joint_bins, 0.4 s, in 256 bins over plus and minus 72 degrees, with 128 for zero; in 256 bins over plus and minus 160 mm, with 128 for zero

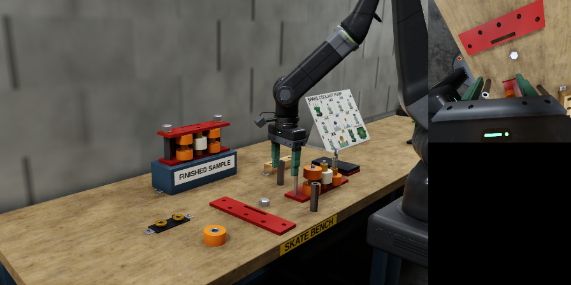R joints -34 28 107 -1 46 -43, 410 158 131, 0 -1 -100, 98 -21 0, 74. Torso joints 510. Base. Camera -263 1031 504, 72 -64 -26, -67 -74 -1

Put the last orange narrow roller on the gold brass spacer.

109 140 115 128 130 147 171 128 128 128 128
